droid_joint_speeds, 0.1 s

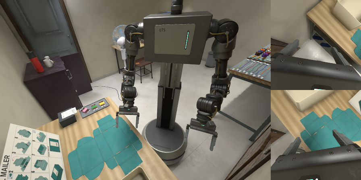R joints 0 11 -15 118 -17 -79 9, 492 -202 967, 59 5 -81, 38 -90 22, 110. L joints 0 13 -18 116 -14 -77 31, 494 199 957, 58 -6 -81, -10 -100 0, 110. Torso joints 929. Base. Camera 902 39 1584, -75 -30 -60, -31 95 -8

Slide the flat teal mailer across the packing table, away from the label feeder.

[0.07, 0.14, -0.20, 0.01, 0.16, -0.05, 0.16, 0.00, 0.00, -0.01, 0.01, 0.00, -0.01, 0.00, 0.00, 0.00, 0.000, 0.000, 0.000, -0.61]
